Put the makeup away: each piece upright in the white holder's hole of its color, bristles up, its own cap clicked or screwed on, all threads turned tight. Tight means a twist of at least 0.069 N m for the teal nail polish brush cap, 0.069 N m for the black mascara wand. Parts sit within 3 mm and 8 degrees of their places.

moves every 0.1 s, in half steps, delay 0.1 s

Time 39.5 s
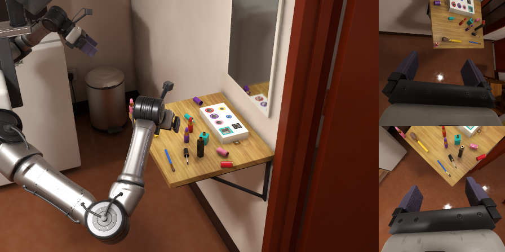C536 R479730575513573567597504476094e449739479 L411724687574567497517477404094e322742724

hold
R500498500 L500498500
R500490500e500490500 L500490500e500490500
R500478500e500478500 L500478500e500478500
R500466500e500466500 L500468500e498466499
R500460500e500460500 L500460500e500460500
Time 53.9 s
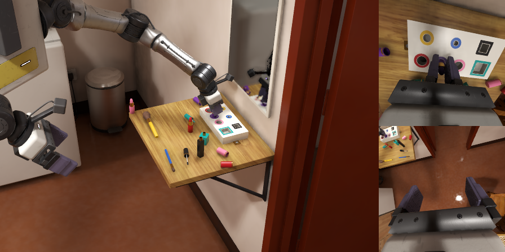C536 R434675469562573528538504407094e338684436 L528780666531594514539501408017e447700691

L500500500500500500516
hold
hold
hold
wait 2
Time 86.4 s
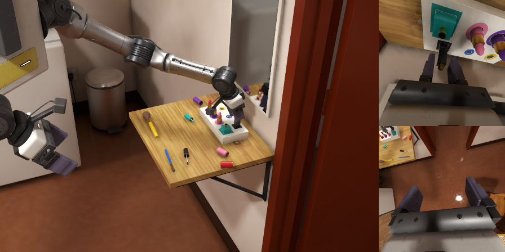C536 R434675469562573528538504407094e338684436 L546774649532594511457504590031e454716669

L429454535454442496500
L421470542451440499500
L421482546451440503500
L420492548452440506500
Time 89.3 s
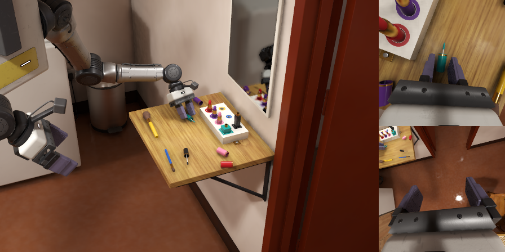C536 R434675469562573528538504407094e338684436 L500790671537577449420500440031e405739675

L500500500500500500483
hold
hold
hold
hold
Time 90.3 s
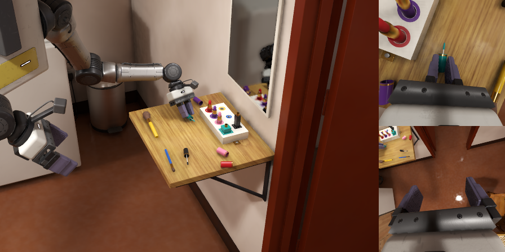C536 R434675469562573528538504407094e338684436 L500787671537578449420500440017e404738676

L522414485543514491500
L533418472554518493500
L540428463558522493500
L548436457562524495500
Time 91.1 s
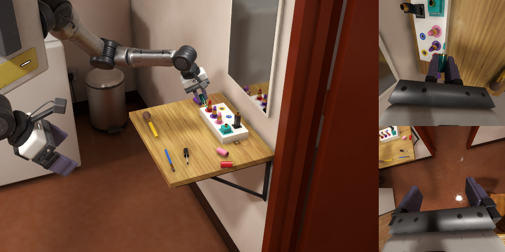C536 R434675469562573528538504407094e338684436 L515760658537593503409536480017e422727685

L553474451565526510500
L553482451565524514500
L551496452566524517500
L548510453566522522500
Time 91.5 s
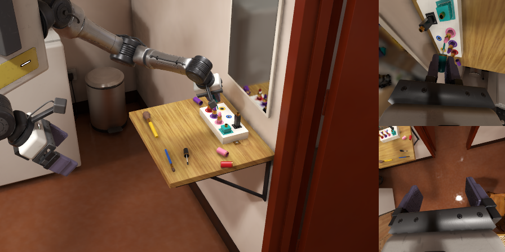C536 R434675469562573528538504407094e338684436 L526754648534585540406531514017e444720676

L539526462559518520500
L527540471549514519500
L513546484534510513500
L504540493517506507500
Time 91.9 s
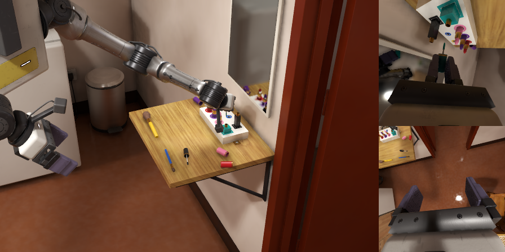C536 R434675469562573528538504407094e338684436 L535758641530566569406506535017e457719659

L500528500505504503500
L500516500
L500508500500500500500
hold
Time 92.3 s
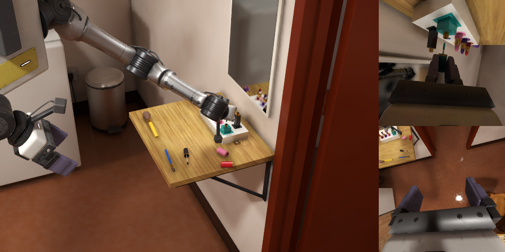C536 R434675469562573528538504407094e338684436 L535764640530561573407500538017e457721654

hold
hold
L500504500499500502500
L499508502
L499514502
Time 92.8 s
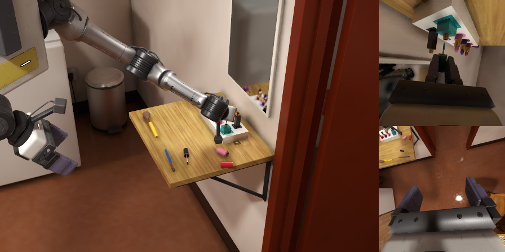C536 R434675469562573528538504407094e338684436 L535765640530562573407500538017e457721654

L499522502
L500530500
L501532498
L500528500
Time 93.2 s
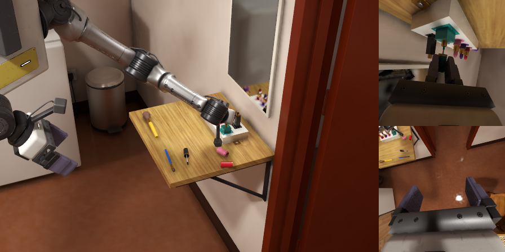C536 R434675469562573528538504407094e338684436 L535768640529562573407499538017e457722652

L500520500e501500494
L500514500
L500508500
hold
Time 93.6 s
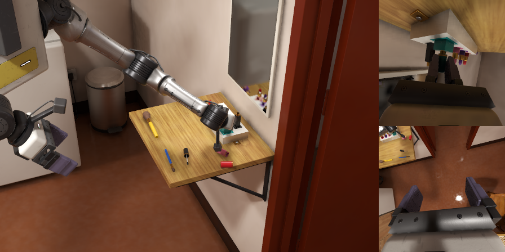C536 R434675469562573528538504407094e338684436 L535774640529562573407499538017e457723651

hold
L500502500499500502512
hold
hold
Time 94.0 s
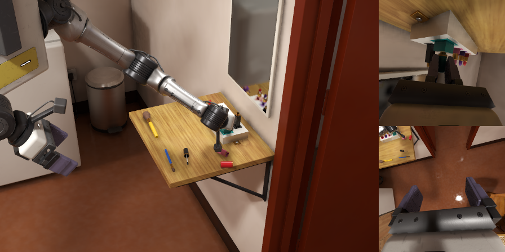C536 R434675469562573528538504407094e338684436 L535774640529562573407500538017e457723650

hold
hold
L500500500
L500492500
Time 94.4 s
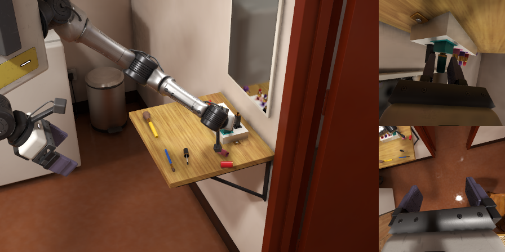C536 R434675469562573528538504407094e338684436 L535775640529562573407499538029e457723650

L500476500
L500458500493496496500
L500440500478486490500
L501442503462474486500
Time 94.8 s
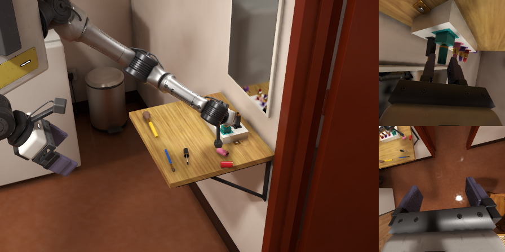C536 R434675469562573528538504407094e338684436 L535769640529564571407502536029e457722653

L503458504448462483500
L501480503442454485500
L501492503441450487500e492506507
L500504504443446492500
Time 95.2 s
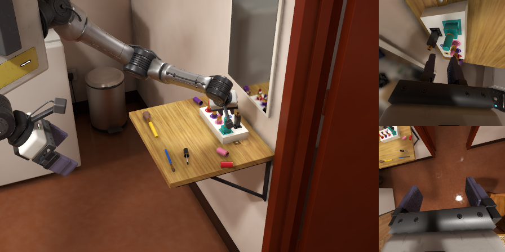C536 R434675469562573528538504407094e338684436 L535761640520585550402521503029e455722657

L502510505446444496500
L502520501449442502500
L500530500452442506500
L498540499458450507500
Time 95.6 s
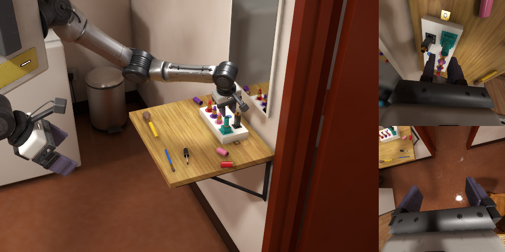C536 R434675469562573528538504407094e338684436 L536764641507598519411515456029e454724655

L498550499468462508500
L499548497483478507500
L501538498494490503500
L500524500
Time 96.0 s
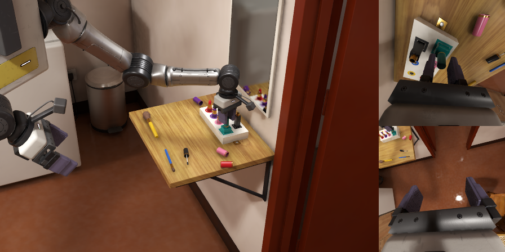C536 R434675469562573528538504407094e338684436 L536773641500600500424500435029e454725650

L499514502
L500506500
hold
hold
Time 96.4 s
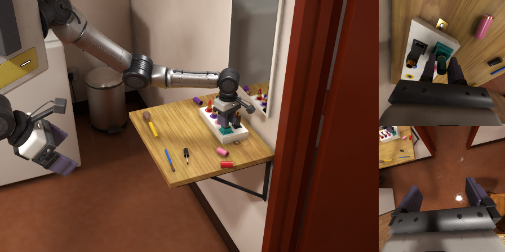C536 R434675469562573528538504407094e338684436 L536776641499600500424500434029e455726649

hold
L500500500500500500484
hold
hold
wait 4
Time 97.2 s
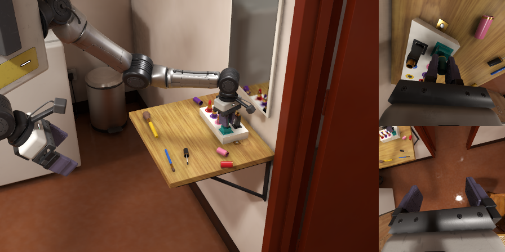C536 R434675469562573528538504407094e338684436 L536776641500600500424500435018e455726649

hold
L500500500500524500494
L502500501500568500500
L502500501500600500500e504482531
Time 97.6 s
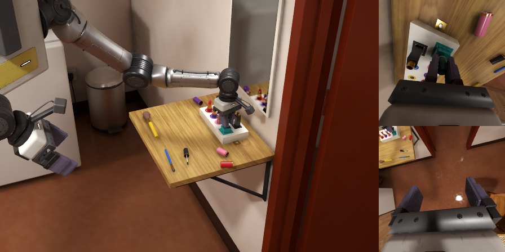C536 R434675469562573528538504407094e338684436 L536776641500600500417500444018e455725650

L500500500498612499500
L500500500498614499500
L500500500500612500500
L500500500500612500500
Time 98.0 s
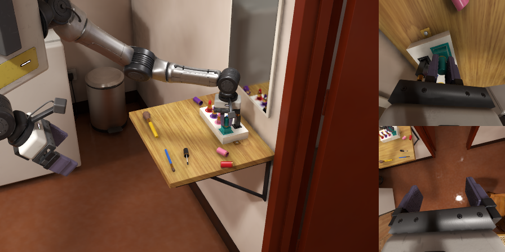C536 R434675469562573528538504407094e338684436 L536776641500600500401500511018e456722656

L500500500500612500500
L500500500498614499500
L500500500500614500500
L500500500500614500500
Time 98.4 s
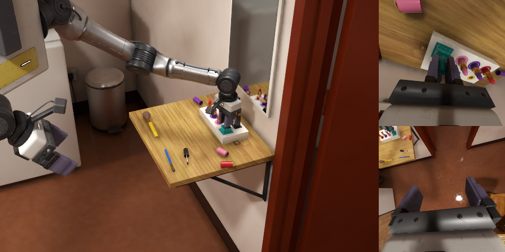C536 R434675469562573528538504407094e338684436 L536776641500600500439500580018e457719660

L500500500500612500500
L500500500500612500500
L500500500500614500500
L500500500500614500500
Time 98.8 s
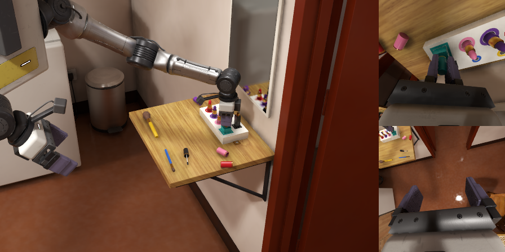C536 R434675469562573528538504407094e338684436 L536776641501600500516500599018e458715663

L500500500500612500500
L500500500500612500500
L500500500500614500500
L500500500500614500500
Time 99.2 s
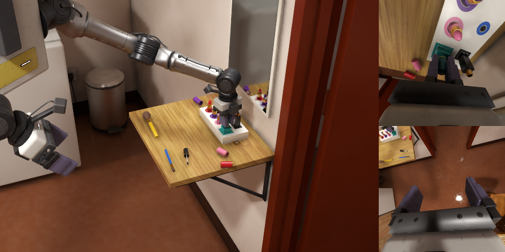C536 R434675469562573528538504407094e338684436 L536776641500600500583500556018e459712665

L500500500500614500500
L500500500500612500500
L500500500500612500500
L500500500500590500500
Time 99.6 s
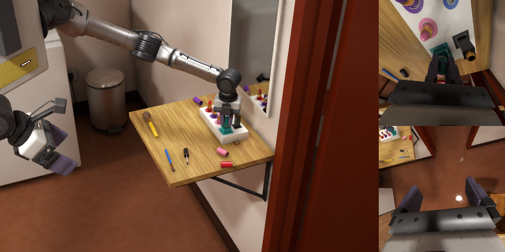C536 R434675469562573528538504407094e338684436 L536776641500600499595500469018e461710667

L500500500501546498500
hold
L500498500500502500500
hold
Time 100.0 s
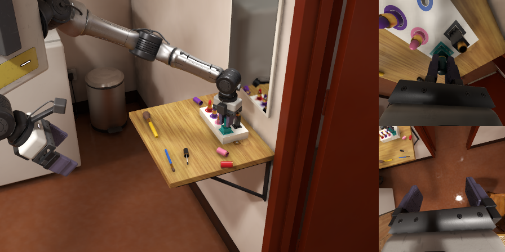C536 R434675469562573528538504407094e338684436 L536776641500600500581499442018e461708667

hold
hold
L500500500500500500511
hold
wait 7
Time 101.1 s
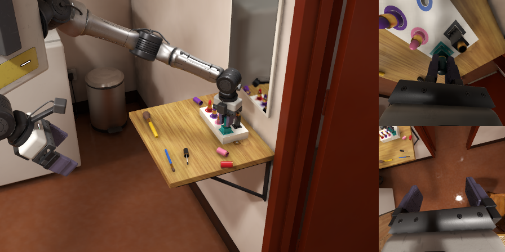C536 R434675469562573528538504407094e338684436 L536776641500600499581500441018e461708667

hold
L500500500500474500500
L500500500500432500500
L500500500500400500500
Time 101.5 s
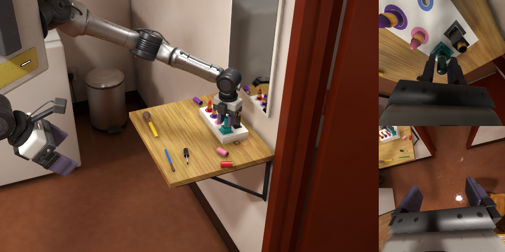C536 R434675469562573528538504407094e338684436 L536776641500600499584500446029e461709667

L500500500502390501500
L500500500500386500500
L500500500500386500500e496508495
L499500502500386500500
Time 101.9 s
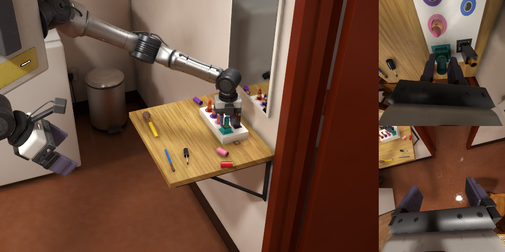C536 R434675469562573528538504407094e338684436 L536776641500600500598500519029e460711666

L500500500500388500500
L499502497500388500500
L500500500500386500500
L500500500500386500500
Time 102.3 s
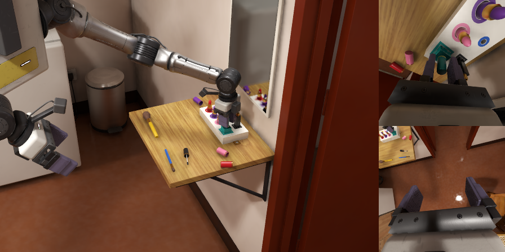C536 R434675469562573528538504407094e338684436 L536776641500600500562500578029e459713664

L500500500500388500500
L500500500500388500500
L500500500499386502500
L500500500500386500500
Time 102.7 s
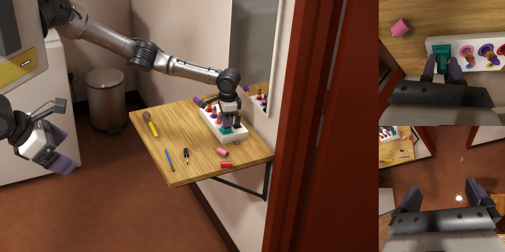C536 R434675469562573528538504407094e338684436 L536776641500600500476500597029e458717661

L498500499500388500500
L500500500500388500500
L500500500500388500500e495514484
L501500498500388500500
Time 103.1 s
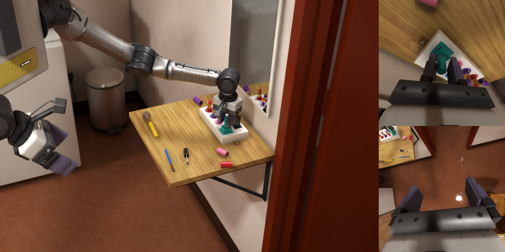C536 R434675469562573528538504407094e338684436 L536776641500600500418500557029e456721657

L500500500500388500500
L500502500500386500500
L500502500500386500500
L498500499500412500500
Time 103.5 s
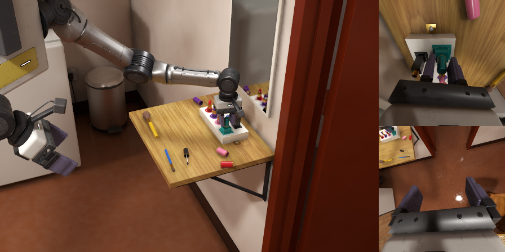C536 R434675469562573528538504407094e338684436 L536776641500600500402500480029e455724653

L500500500502456501500
hold
hold
hold
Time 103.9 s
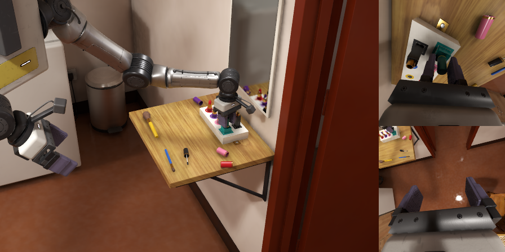C536 R434675469562573528538504407094e338684436 L536776641500600500424500435029e455725650

L500498500500500500484
hold
L500500500
hold
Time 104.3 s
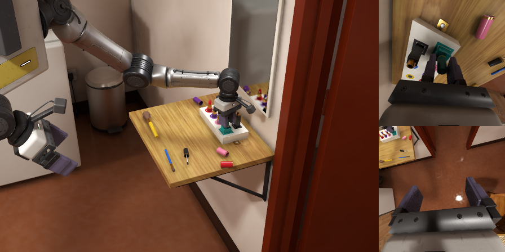C536 R434675469562573528538504407094e338684436 L536776641500600500424500435022e455725650

hold
hold
L498500499500524500495
L498502499500568500500
L500502500498600499500e505484530
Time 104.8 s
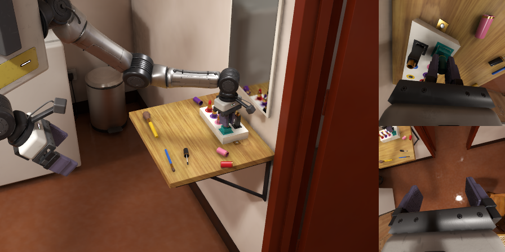C536 R434675469562573528538504407094e338684436 L536776641500600500421500439018e455725650

L500502500498612499500
L500502500500612500500
L500502500500612500500
L500502500500614500500
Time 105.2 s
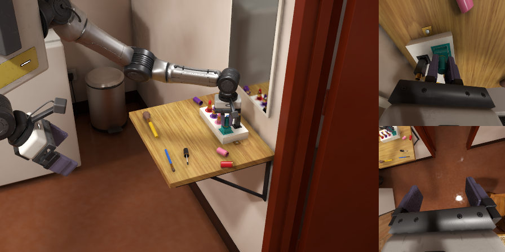C536 R434675469562573528538504407094e338684436 L536776641500600500401500511018e456722656

L500502500500614500500
L500502500500612500500
L500502500500612500500
L500502500500614500500
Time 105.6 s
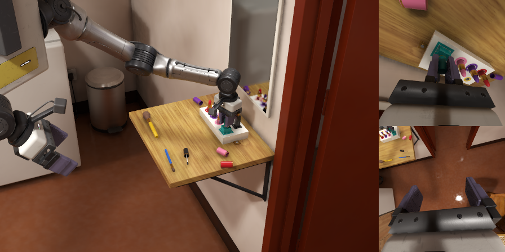C536 R434675469562573528538504407094e338684436 L536776641500600500439500580018e457719660

L500502500500614500500
L500500500500612500500
L500500500500612500500
L500500500500612500500
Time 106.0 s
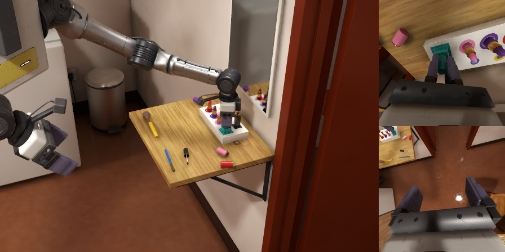C536 R434675469562573528538504407094e338684436 L536776641500600500516500599018e458715663

L500500500500614500500
L500500500500614500500
L500500500500612500500
L500500500500612500500
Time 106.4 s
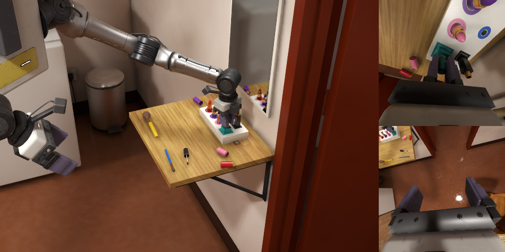C536 R434675469562573528538504407094e338684436 L536776641500600500577500564018e460712665

L500500500500614500500
L500500500500614500500
L500500500501612498500
L500500500501588498500
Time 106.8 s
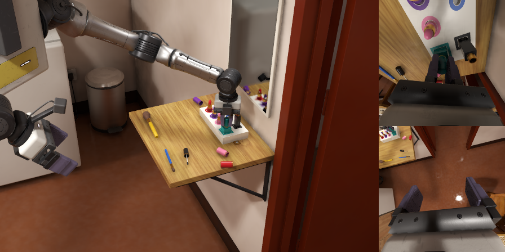C536 R434675469562573528538504407094e338684436 L536776641500600500597500478018e461709666

L500500500500546500500
hold
hold
hold
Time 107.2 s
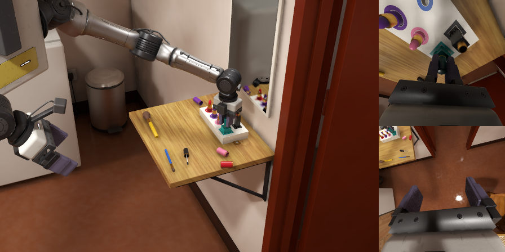C536 R434675469562573528538504407094e338684436 L536776641500600500581500441018e461708667

L500500500500500500512
hold
hold
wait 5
L500500500500476500500
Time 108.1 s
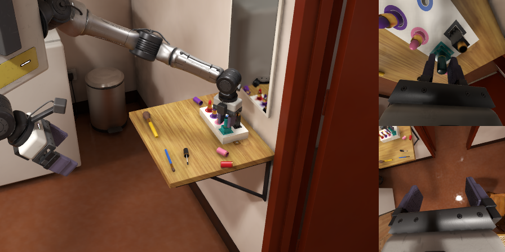C536 R434675469562573528538504407094e338684436 L536776641500600500581500441030e461708667

L500500500500432500500
L500500500500400500500
L500500500500388500500e496506498
L500500500500386500500
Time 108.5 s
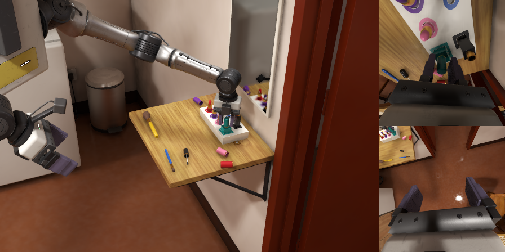C536 R434675469562573528538504407094e338684436 L536776641500600500599500488030e461710666

L502500501500388500500
L500500500500388500500
L498500499500386500500
L498500499500386500500
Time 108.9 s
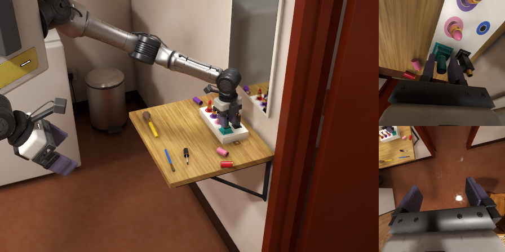C536 R434675469562573528538504407094e338684436 L536776641500600500583500556030e460712665

L500500500500386500500
L502500501500388500500
L500502500499388502500
L500502500500386500500
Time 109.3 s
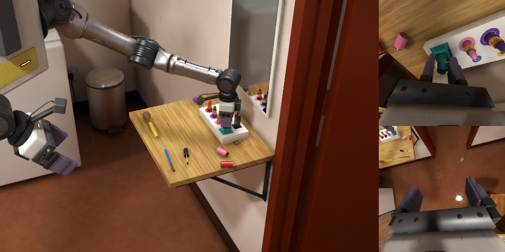C536 R434675469562573528538504407094e338684436 L536776641500600500516500599030e458715663

L498500499500386500500
L500500500500388500500
L500500500500388500500
L500500500500388500500
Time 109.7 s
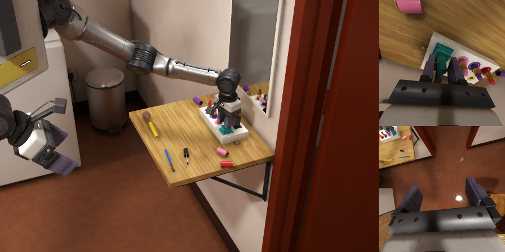C536 R434675469562573528538504407094e338684436 L536776641500600500439500579030e457719660

L500500500500388500500
L500500500500386500500
L500500500500386500500e497512480
L500500500500388500500
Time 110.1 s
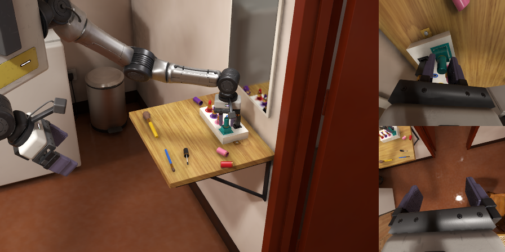C536 R434675469562573528538504407094e338684436 L536776641500600500400500500030e455722655

L500500500500388500500
L499502497500410500500
L499500497500454500500
hold
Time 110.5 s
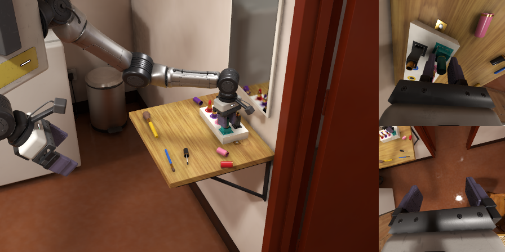C536 R434675469562573528538504407094e338684436 L536776641500600500423500436030e454725651

L501498503
hold
hold
L500500500500500500483
hold
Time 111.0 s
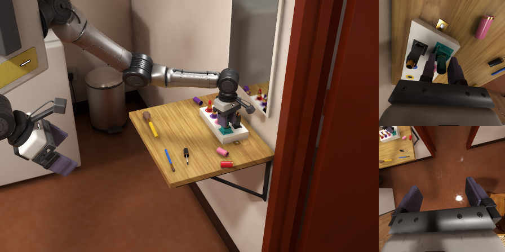C536 R434675469562573528538504407094e338684436 L536776641500600500424500435030e454725650

hold
hold
hold
hold
L500500500500508500500
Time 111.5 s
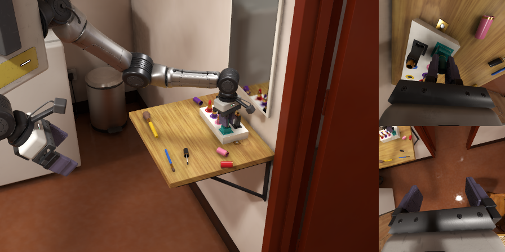C536 R434675469562573528538504407094e338684436 L536776641500600500424500435018e454725650

L500502500500544500500
L500502500500586500500
L500502500500608500500
L500502500500612500500
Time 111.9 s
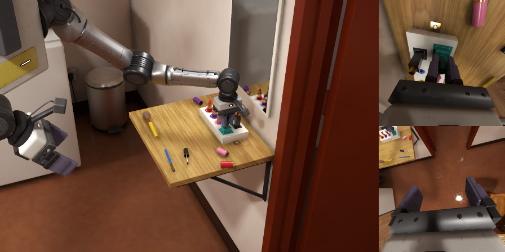C536 R434675469562573528538504407094e338684436 L536776641500600500404500470018e455724652

L500502500500612500500
L500502500500614500500e508482527
L500502500501614498500
L500502500501614498500
